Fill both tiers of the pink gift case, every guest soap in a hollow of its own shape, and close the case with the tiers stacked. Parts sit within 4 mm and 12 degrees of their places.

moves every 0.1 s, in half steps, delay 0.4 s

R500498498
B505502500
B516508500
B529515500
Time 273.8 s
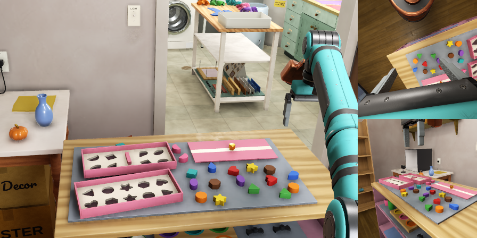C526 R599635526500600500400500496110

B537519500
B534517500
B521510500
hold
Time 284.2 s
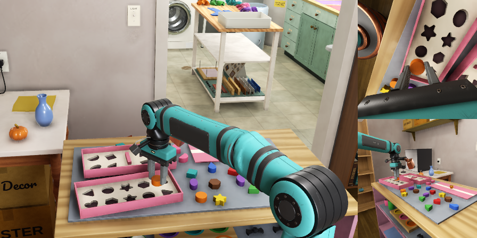C526 R491694534501600501421500561036

hold
hold
hold
hold
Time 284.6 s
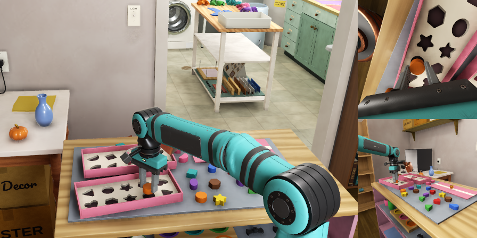C526 R486701533500600500421500561036

hold
hold
R503496498
hold
R504496499
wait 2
R503498498
hold
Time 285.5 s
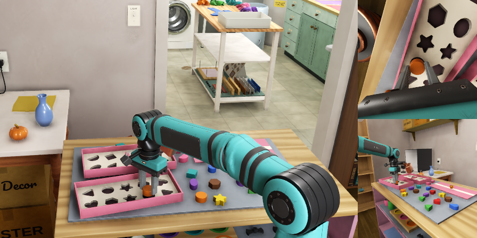C526 R486702533500600500420500561036

R503502498
R502508499
R502516499
R502518499
R502516499
R502510499
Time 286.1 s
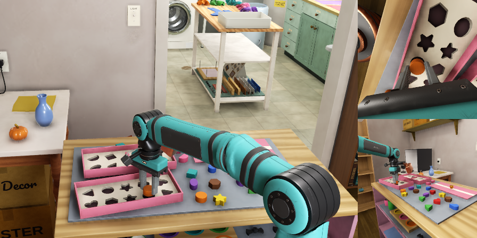C526 R486702533500600500420500561036

hold
hold
hold
hold
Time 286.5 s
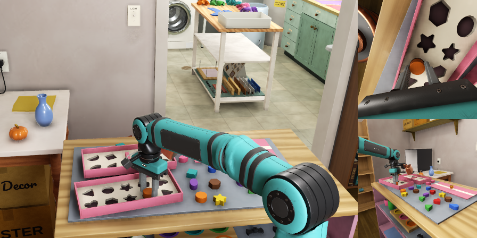C526 R486705534500600500420500561036

R503498498501500502510
R503498498501500502507
hold
hold
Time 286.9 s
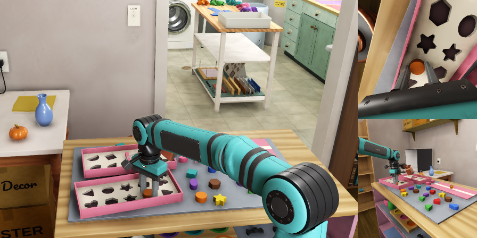C526 R486706534500600500420500561036

R500484497
R500460497
R510442497500494500500
R526438498500482500500
R553448497500470500500
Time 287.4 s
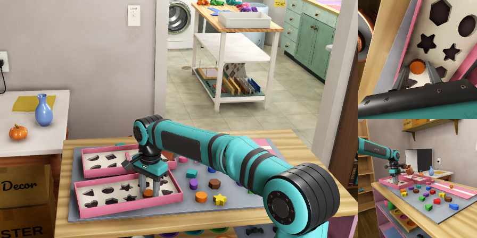C526 R486706534500600500420500561043

R581460496500458500500
R611472494500454500507
R634482492500450500500
R646490493500450500500
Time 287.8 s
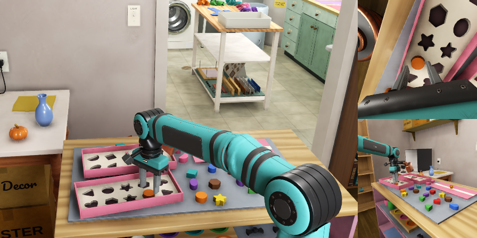C526 R487700533500600500419500558043

R653494493502450499500
R652498494501450497500
R649500493501450498500
R635506494500450498500
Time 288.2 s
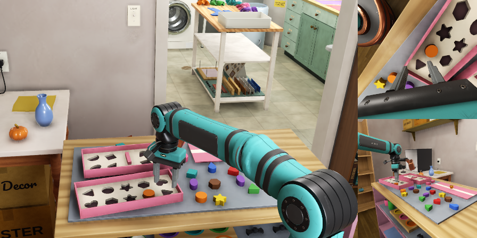C526 R502695533500600500407500538050

R616512493500450500500
R590520494500452500500
R564532496500458498500
R540532498500468498500
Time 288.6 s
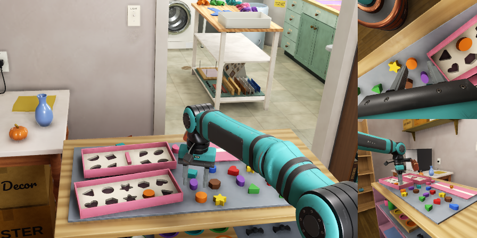C526 R525694532500600500401500511050

hold
hold
hold
hold
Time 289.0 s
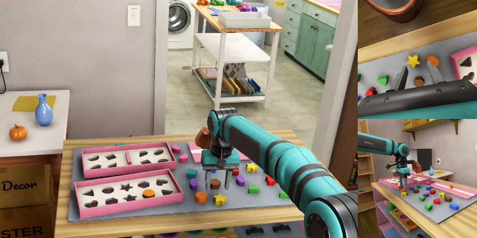C526 R541697532499600500401499485050

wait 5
R500516498
R500532498
R500542498
R500538498
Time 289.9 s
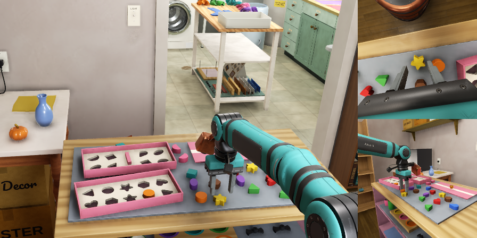C526 R544701532500600500403500477050

R500524498
hold
hold
R500500498502500500483
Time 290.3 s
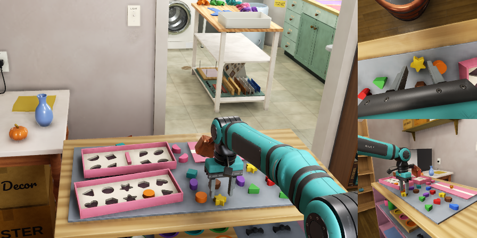C526 R544704532500600500403500477050

R500498498
hold
R500498498500500500500
R500494498
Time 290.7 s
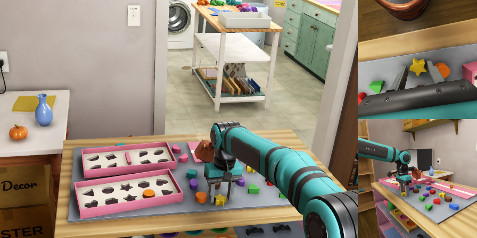C526 R544708532500600500403500477050

R500472498
R499448498500500500490
R484428498500496500500
R464422498500490500500
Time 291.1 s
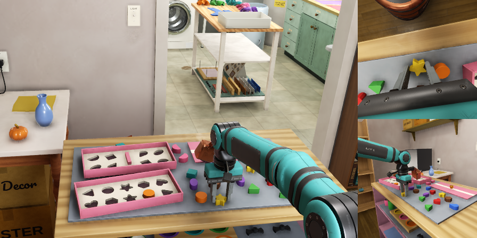C526 R544708532500600500403500477040

R431434496500484500500
R403448494500482500500
R377466493500480500500
R360478492499480502500
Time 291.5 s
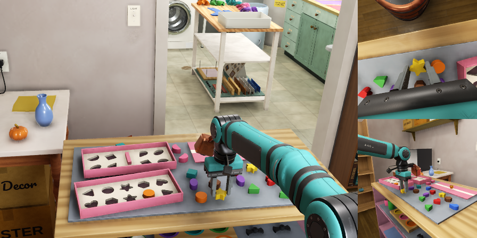C526 R543700532500600500403500476039

R348488493499480502500
R343494491499480502500
R342498491499480502500
R345500492499480502500
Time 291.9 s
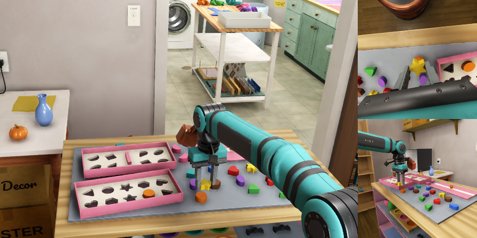C526 R528693531501600501406501467039

R348502491499480502500
R356504493499480502500
R372512493499480502500
R395522495501480503500
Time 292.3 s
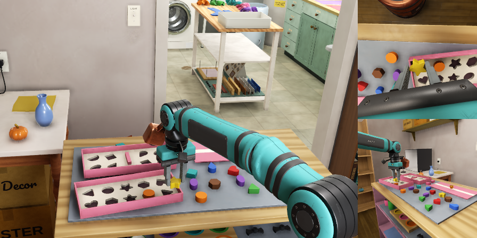C526 R504692530501600500410501457039

R423534496501482503500
R447544497502486501500
R472544495
R487540498500496500500
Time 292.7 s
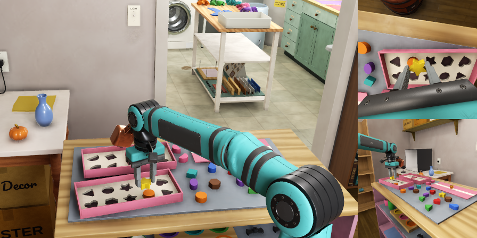C526 R481693529501600500415501447039

R497528498
hold
hold
hold
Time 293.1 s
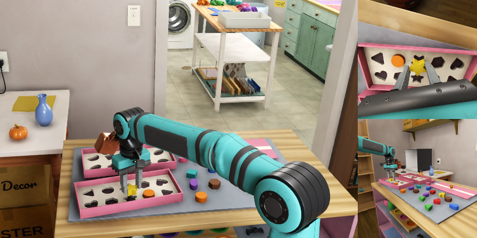C526 R473700529500600501419501441039

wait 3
R504496498
hold
hold
R504502498
R503510500
R503514500
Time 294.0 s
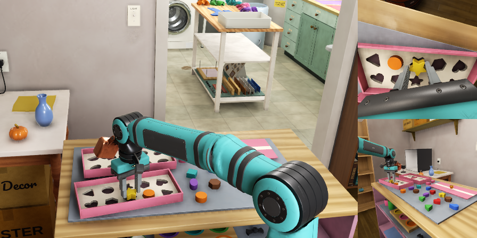C526 R472703529500600500420500441039

R501516498
R502512497
R502508497
hold
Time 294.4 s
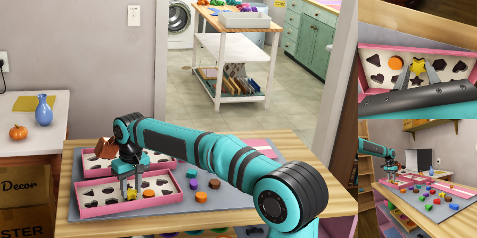C526 R473703529500600500420500441039

R501500498
hold
hold
R501496498500500500510
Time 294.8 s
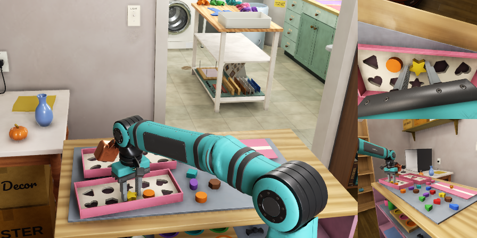C526 R473706529500600500420500441039

R501496498500500500507
hold
hold
R502484497
R502460497
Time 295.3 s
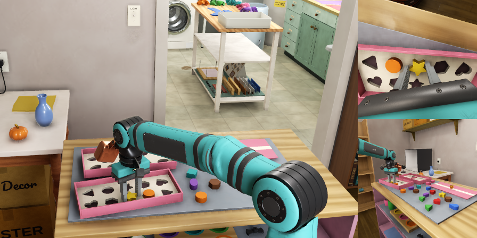C526 R473706529500600500420500441039

R510442500
R524440505500504500500
R547450514500508500500
R572462523500510500500
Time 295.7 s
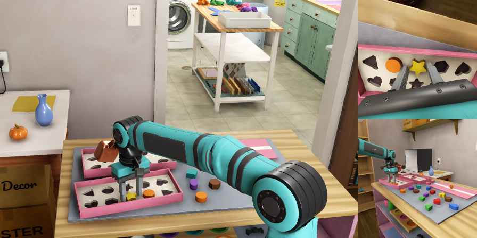C526 R472705529500600500420500441046

R596474532500512500492
R616482536500512500500
R627488540500512500500
R632492542500512500500
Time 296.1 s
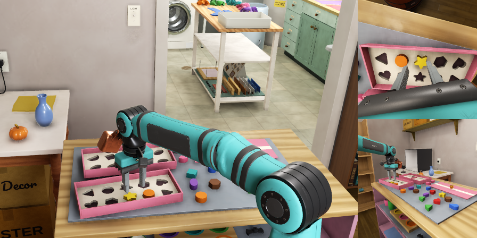C526 R476697530500600500418500442046

R633496543500512500500
R635498544501514498500
R635498543501514498500
R633498544501512498500
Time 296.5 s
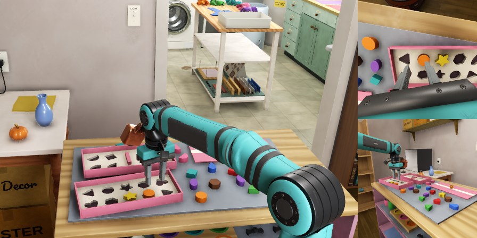C526 R494694536500600500415500448038

R633498543501512498500
R635498543501512498500
R635498543503512499500
R635496543502512501500
